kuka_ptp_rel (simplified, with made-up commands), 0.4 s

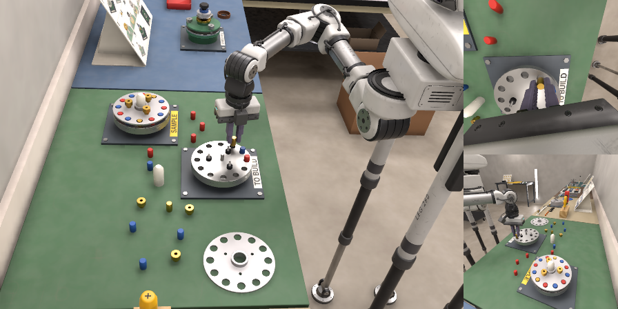R joints 79 104 -82 128 106 -88 128, 600 -81 941, 0 0 -100, -98 -20 0, 15. Torso joints 597. Base. Camera 743 895 1729, -11 -75 -65, -99 7 8

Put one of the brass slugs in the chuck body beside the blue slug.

PTP_REL {A1 -0.07, A2 -0.25, A3 -0.46, A4 0.10, A5 -0.48, A6 0.22, A7 0.07}
GRIP(0.0)
